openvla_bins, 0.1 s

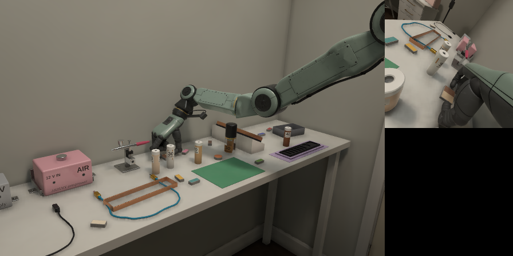R -102 113 1257, -4 95 29, -80 14 -58, 27, tips 22 24 129, 22 88 131, 8 53 90, -13 48 80. Base. Camera 1280, 3 -95 -31

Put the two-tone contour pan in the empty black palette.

128 128 128 128 128 128 45 128 129 128 129 127 128 128 128 128 128 128 128 128 128 128
